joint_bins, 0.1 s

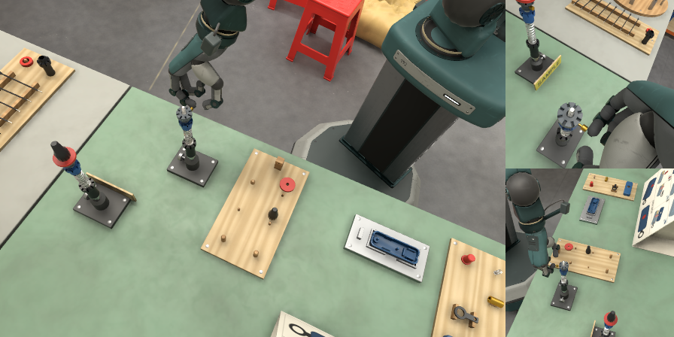R joints 21 25 96 37 53, 610 -170 183, 11 47 -88, 40 -83 -39, 7, tips 17 31 107, 18 63 108, 6 43 74. Torso joints 587. Camera 831 161 718, -35 -30 -89, -75 66 7

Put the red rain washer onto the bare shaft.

127 128 128 128 129 17 128 128 128 128 128 128 128 128 128 128
